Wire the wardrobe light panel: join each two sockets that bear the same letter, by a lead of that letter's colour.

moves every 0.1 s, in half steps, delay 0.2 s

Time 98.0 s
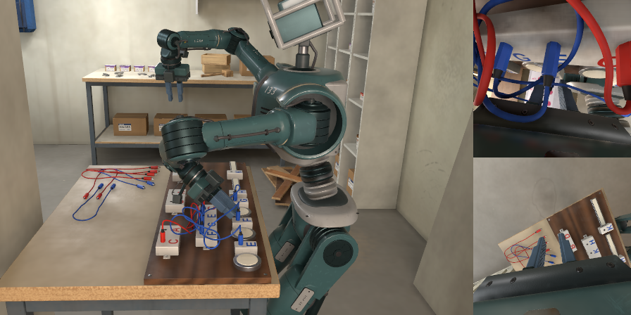C518 R447576636505597526598500481026e498526673 L499628518575560473534500594026e474563468

L470426511e499450507
L481414507e503452501
L488412504e505458497
L492426502e506460499
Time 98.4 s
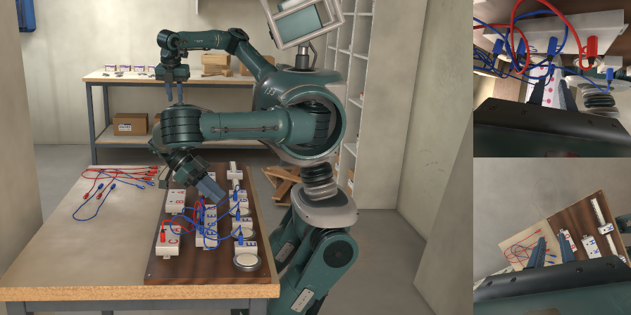C518 R447576636505597526598500481026e498526673 L491615521575560473534500594026e473554470

L494442501e508456503
L494458501e504462509
L493472504e503470510
L495488503
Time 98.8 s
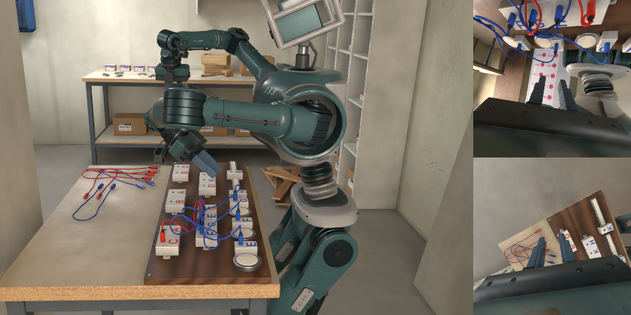C518 R447576636505597526598500481026e498526673 L489600522575560473534500594026e475545470

hold
L500500500
hold
B500500501
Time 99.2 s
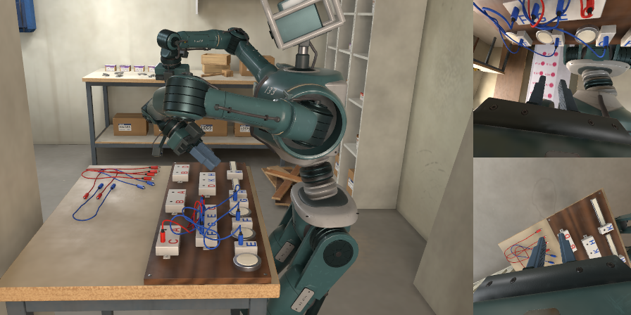C518 R447576635505597526598500481026e498526673 L488597522576560473534500594026e475543471

B498499506
B496497516
B493495527
B489494538
B487492548
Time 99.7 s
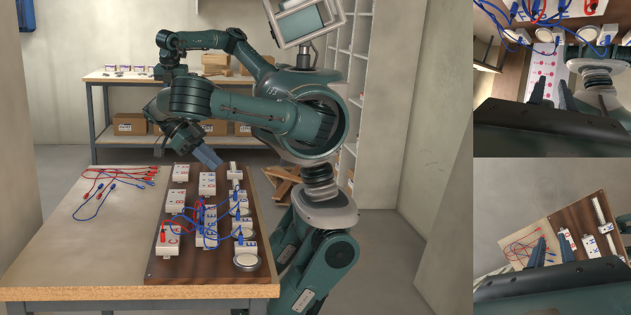C518 R445576632504597526599500485026e494526672 L491597521577560477529500596026e481543469

B485490556
B483488563
B481487569
B480487573
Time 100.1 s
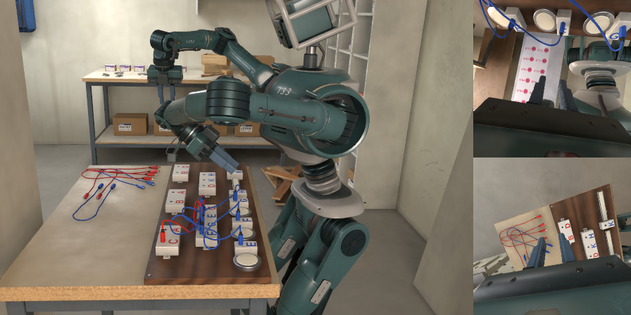C518 R441576618499597526600500502026e483526666 L505597516580560490513500599026e503543463

B480486576
B480486577
B481486575
B481487572
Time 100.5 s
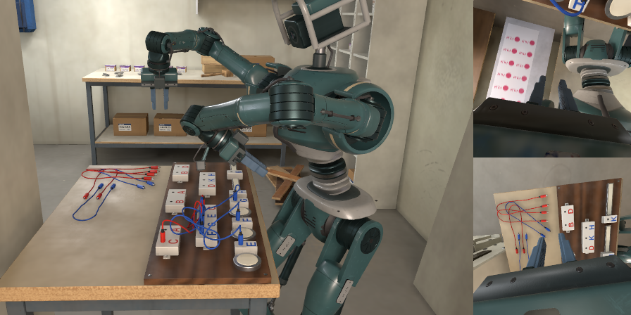C518 R438576597493597525597500525026e468526653 L525597513580560509489500599026e535543461

B482487568
B483489562
L500500500 B485490555
B488492546
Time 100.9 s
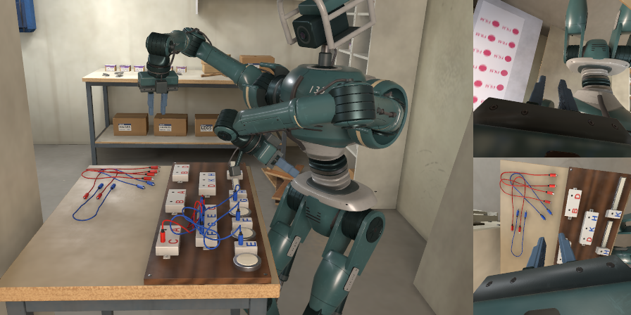C518 R440576579488597523589500545026e457526640 L543597515576560525468500595026e564543466

B491494536
B493496526
B496497515
hold
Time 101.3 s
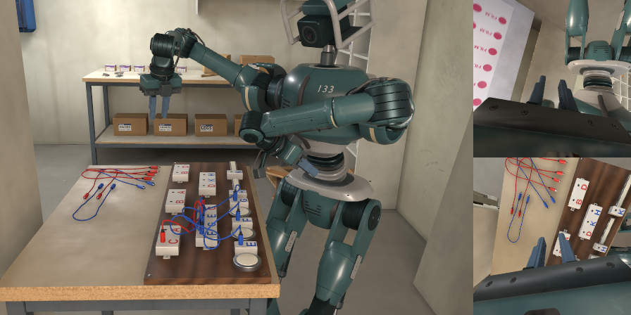C518 R443576568485597522583500555026e453526631 L552597517573560534457500590026e579543471

hold
hold
hold
hold
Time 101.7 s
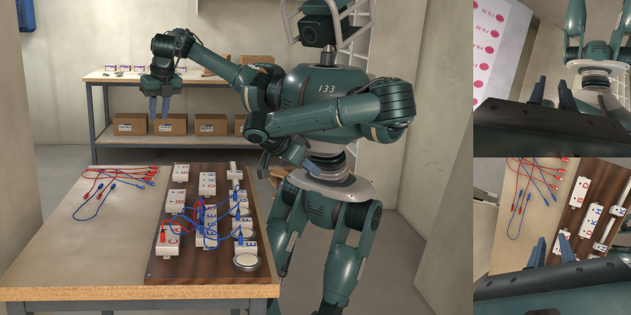C518 R443576568485597522583500556026e452526631 L553597517572560535457500590026e580543472

hold
R495516516497498499500 L506492477e513490498
R489534532493494495500 L513484449e524474499
R485546546485484487500 L519474426e537470497
R483550555478476482500 L524468408498500501500e547462499
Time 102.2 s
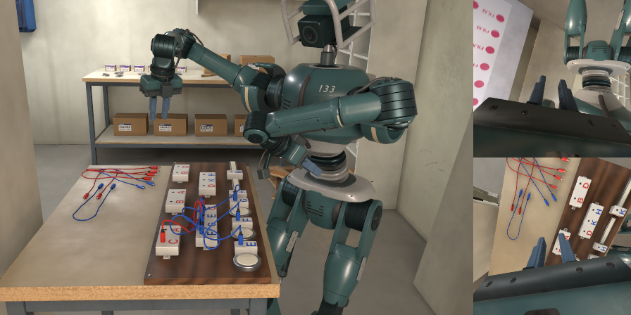C518 R443578570486597520582500557026e452530636 L554596514572560535457500590026e583540471

R482546558475472477500 L526466400495500512500e558462500
R482540558474470475500 L525466401487502524500e572464500
R481536561476470474500 L525466401481502534500e585472500
R480534563479470470500 L525464401478500542500e595482502
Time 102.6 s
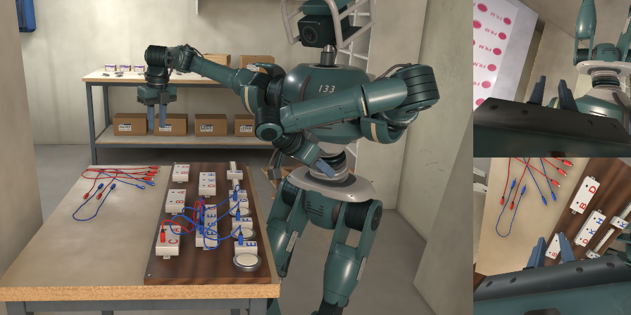C518 R439589582499600501570500571026e454549656 L559589493568565533456500590026e596532471

R480532563480470470500 L525464401477500545500e598492505
R478530564483470470500 L522464404477502545500e590500507
R478532564485470470500 L519468417481502538500e573504508
R478532564486470467500 L515476435486500529500
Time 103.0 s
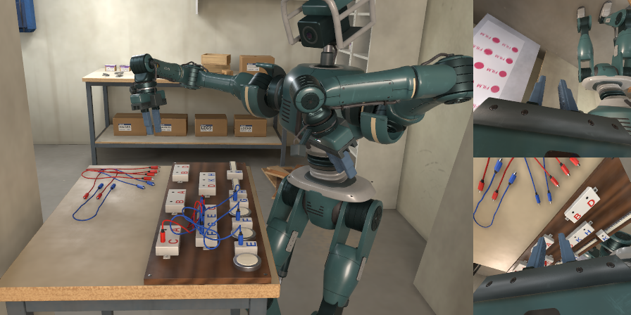C518 R434596596522596486552500586026e460563666 L564581472543587521456500590026e617530472

R476532565488470466500 L510482453489500519500
R477534563490470467500 L508488467492500511500
R480542554490470467500 L505496482
R483550546492470466500e464474449 Le500500500
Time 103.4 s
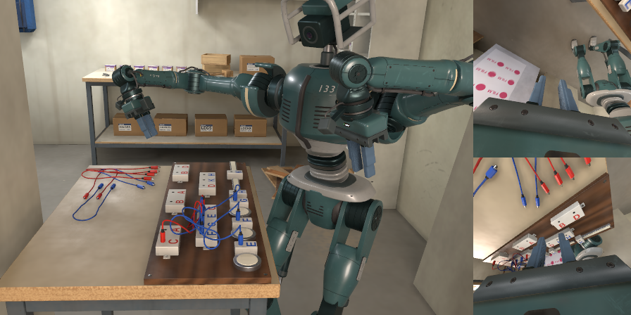C518 R429603610550585484531500595026e459562666 L567576458525596512457500590026e626531473

R486562536496470464500e452484426
R490574525497470466500
R494570514498480479500
R497560508499488489500e481530453 L500500500e500500500
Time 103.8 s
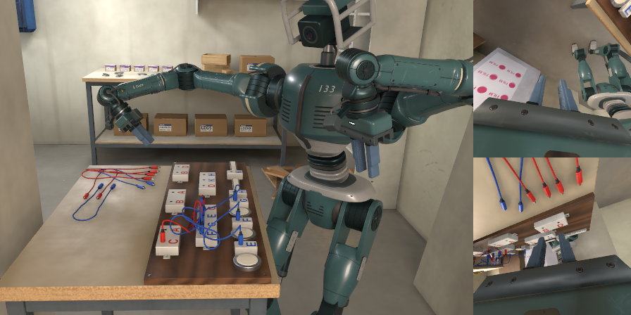C518 R426615619573568494509500600026e450559650 L568576457524596511457501590026e626531473

R498546505e489532474
R500534504
R500518500
hold
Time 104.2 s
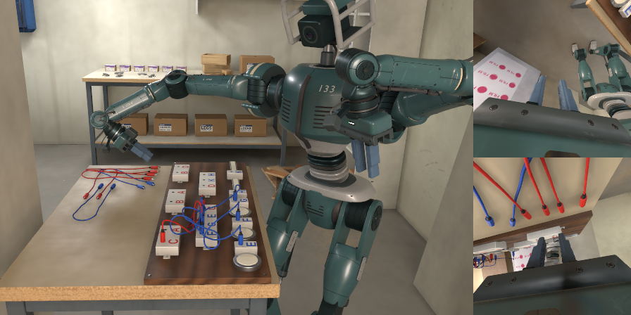C518 R425627621579561499501501600026e447564643 L568576457524596511457501590026e626531473

R500500500
R501500502502500499500
hold
hold
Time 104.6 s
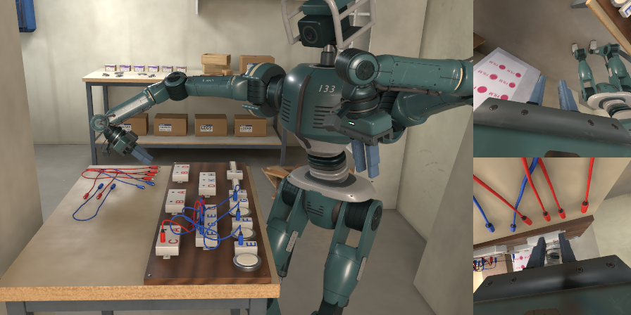C518 R425629621579562499501500600026e447565643 L568576457524596511457501590026e625531473

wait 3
R498498501
hold
R500500500
hold
hold
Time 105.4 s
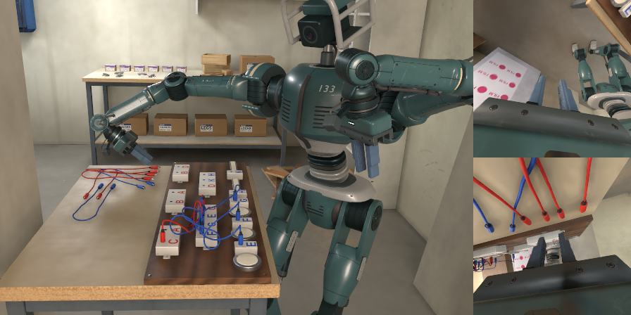C518 R425629621579561499501500600026e447565643 L568576457524596511457501590026e625531473

R500514500
R501528497500498500500
R501536497
R500536500
R501534502
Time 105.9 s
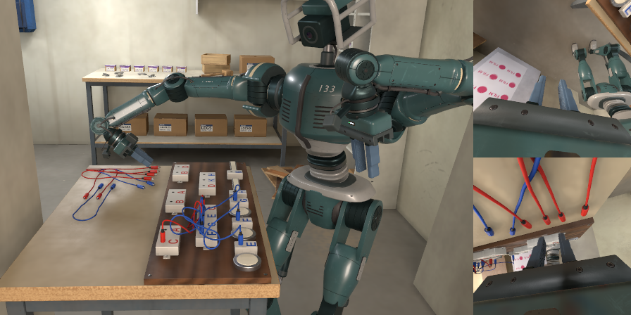C518 R425633620579561500500500600026e446567640 L568576457524596511457501590026e625531473

R500528500
R498520501
R499518503501500502481
hold
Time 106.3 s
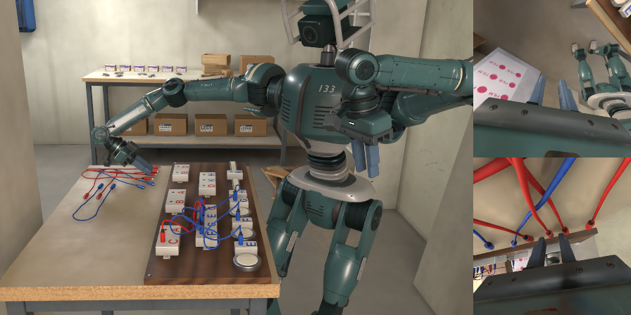C518 R425639620579561500500500600026e446571637 L568576457524596511457500590026e626531473

hold
R500502504
R499500503
R499486503
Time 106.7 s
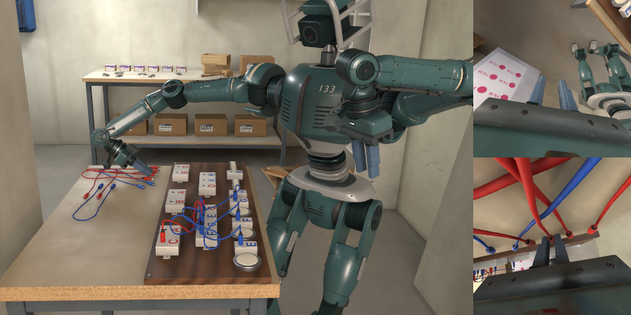C518 R425640620579562500500500600011e446571637 L568576457524596511457500590026e626531473

R501470502501502502500
R500458500501506511500
R502454499499514521500
R504460498502520530500
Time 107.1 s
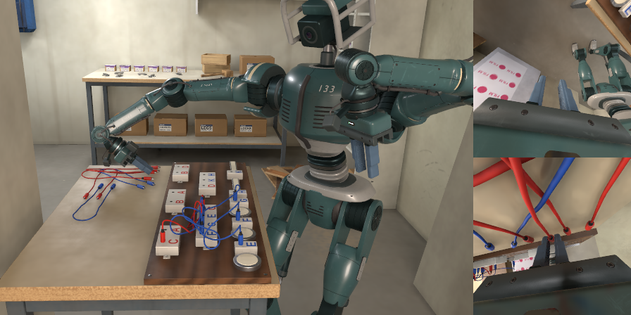C518 R425636621578563499502499600011e447566643 L568576457524596511457501590026e625531473

R505466497504524536500
R504466496505528538500
R504466496505528538500
R507468496510526538500
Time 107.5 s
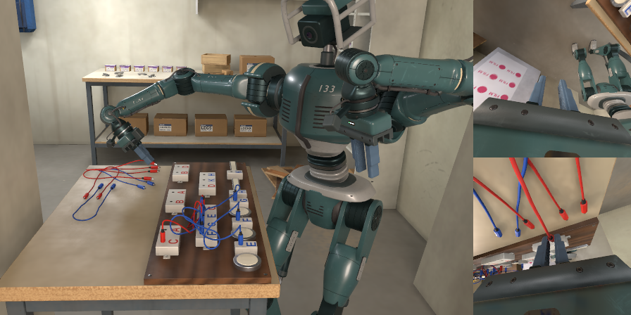C518 R426627620559580490518499598011e458563664 L568576457524596511457500590026e625531473

R510468497511526537500
R514470497513526536500e549522545
R519474497515526535500e541524533
R523478497517526534500
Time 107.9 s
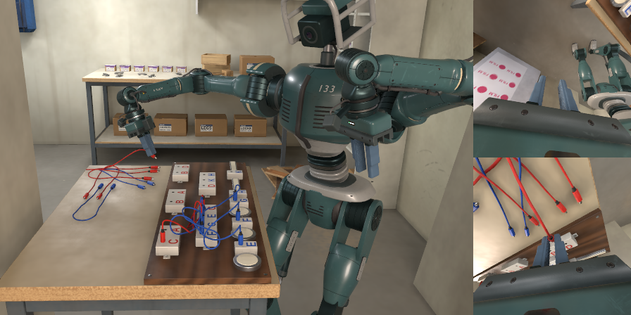C518 R428620620531594487538500593011e470567676 L568576457524596511457500590026e625531473

R528482497519526533500
R530488498521526530500
R531494500523526529500
R534498501524526531500
